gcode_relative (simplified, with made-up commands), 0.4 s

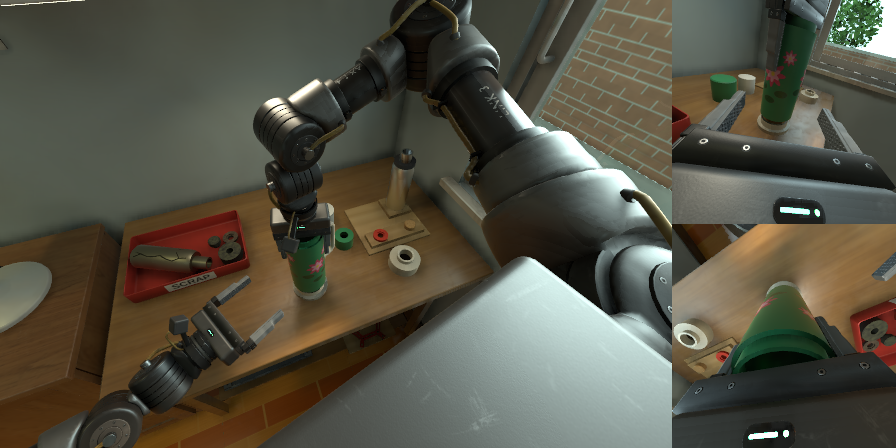R 445 -170 166, 0 0 -100, 41 91 0, 82. L 410 -42 130, 26 -97 0, -97 -26 0, 102. Base. Camera 116 -42 661, 55 -35 -76, -54 -84 0

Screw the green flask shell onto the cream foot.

T1 G91 G1 X-0.3 Y0.2 Z-15.2 A0.0 B0.0 C-0.8 S72.4
